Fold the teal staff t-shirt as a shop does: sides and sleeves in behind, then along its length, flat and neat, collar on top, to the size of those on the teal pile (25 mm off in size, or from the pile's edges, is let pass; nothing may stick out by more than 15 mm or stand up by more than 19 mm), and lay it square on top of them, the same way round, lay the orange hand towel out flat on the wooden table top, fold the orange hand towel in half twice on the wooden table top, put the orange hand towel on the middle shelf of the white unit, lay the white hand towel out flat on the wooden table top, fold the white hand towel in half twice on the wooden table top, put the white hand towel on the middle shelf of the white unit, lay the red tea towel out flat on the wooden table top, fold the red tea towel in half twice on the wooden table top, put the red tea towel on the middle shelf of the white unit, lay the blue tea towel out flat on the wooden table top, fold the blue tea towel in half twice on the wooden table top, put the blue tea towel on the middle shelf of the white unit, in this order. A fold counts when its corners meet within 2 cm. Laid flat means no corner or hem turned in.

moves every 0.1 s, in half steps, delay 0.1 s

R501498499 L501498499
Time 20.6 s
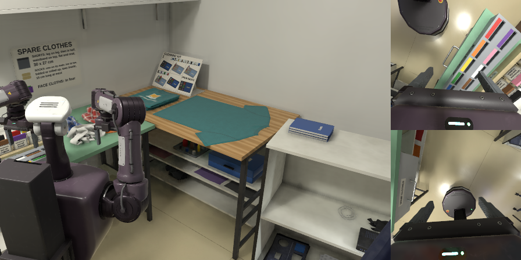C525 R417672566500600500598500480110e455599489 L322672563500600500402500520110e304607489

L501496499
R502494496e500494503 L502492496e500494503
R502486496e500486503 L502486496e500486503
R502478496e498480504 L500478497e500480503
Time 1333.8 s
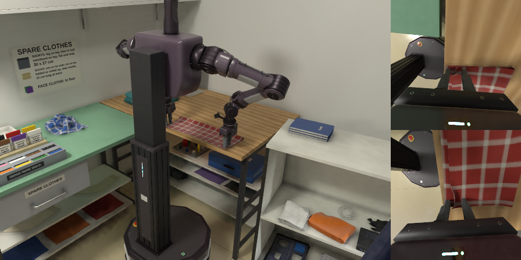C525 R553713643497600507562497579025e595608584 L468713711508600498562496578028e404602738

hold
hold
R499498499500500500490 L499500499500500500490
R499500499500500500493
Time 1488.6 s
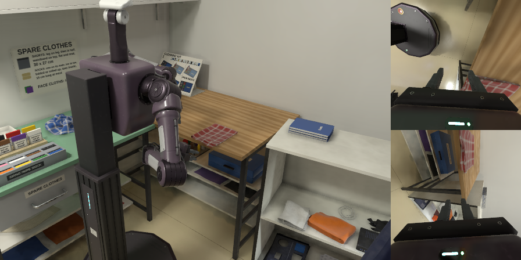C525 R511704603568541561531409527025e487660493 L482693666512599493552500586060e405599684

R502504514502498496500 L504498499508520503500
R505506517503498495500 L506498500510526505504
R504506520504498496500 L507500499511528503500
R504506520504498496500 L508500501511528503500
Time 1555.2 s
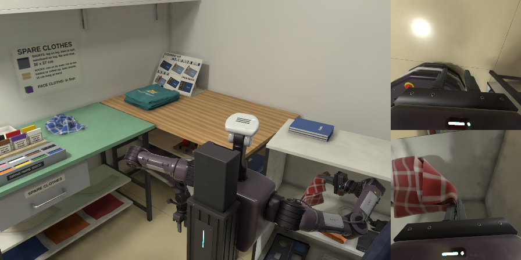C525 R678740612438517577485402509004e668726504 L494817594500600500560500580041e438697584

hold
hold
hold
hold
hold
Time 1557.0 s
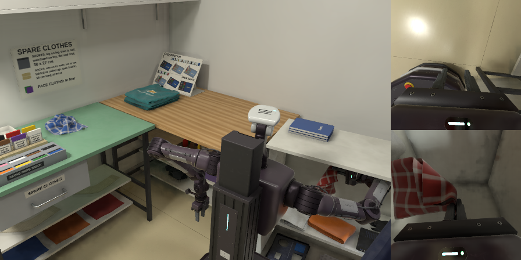C525 R704740637438517577485402510004e695726528 L521817619499600500560501580041e464697609

hold
hold
hold
hold
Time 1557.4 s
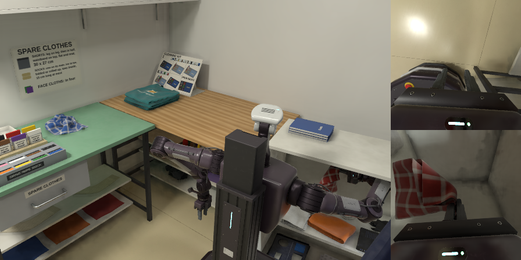C525 R705740637438517577485402509004e696726529 L522817619500600500560500580041e466697610

hold
hold
hold
hold
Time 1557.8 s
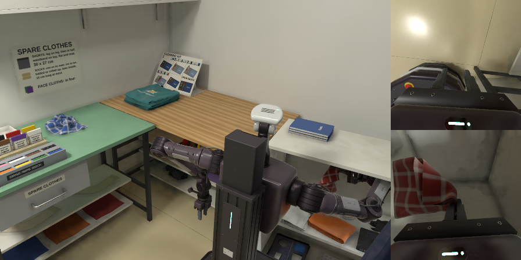C525 R705740638438517577485402509004e696726530 L522817620500600500560500580041e466697610

hold
R493500504
R484500512
R473498518e497508497
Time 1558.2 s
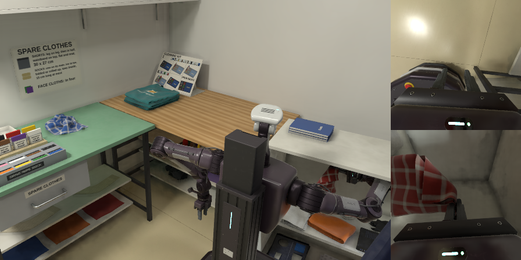C525 R704740639438517577485402510004e696727530 L522817620500600500560500580041e466697610

R469498522
R467500524
R467504524
R466502525
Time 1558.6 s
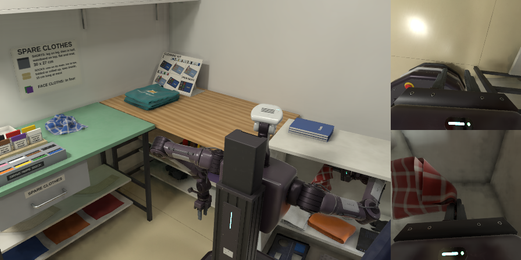C525 R696741645438517577485402509004e695730530 L522817620500600500560500580041e466697610

R467502524
R469502522
R468502521
R468504521
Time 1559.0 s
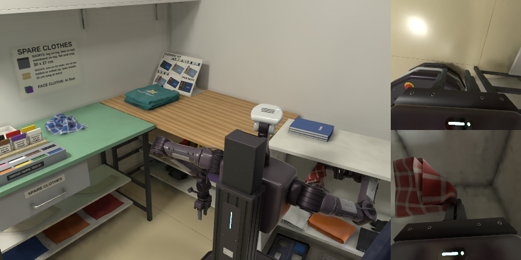C525 R689742651438517577485402509004e693733532 L522817620500600500560500580041e466697610

R469504522
R469504522
R470504521
R469504519
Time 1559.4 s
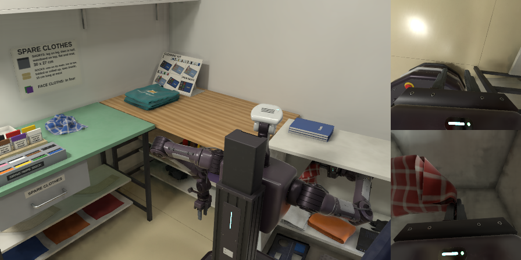C525 R682743656438517577485402509004e691736535 L522817620500600500560500580041e466697610

R469504519501500499500
R469504519
R471504518
R472506520499500499500
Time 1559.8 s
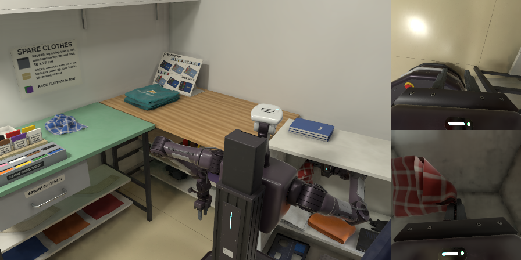C525 R677744660438517577485402509004e689738537 L522817620500600500560500580041e466697610

R471508518
R472506517
R469506517
R469508517500500497500
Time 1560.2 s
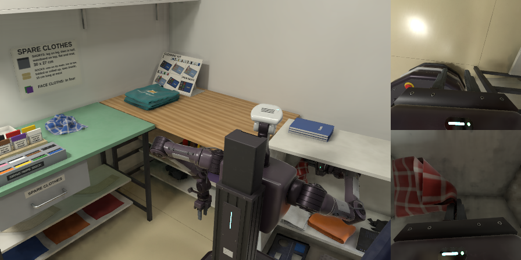C525 R669746665438518577484402510004e687740541 L522817620500600500560500580041e466697610

R471510515
R472508514
R472510514
R471510515499500499500
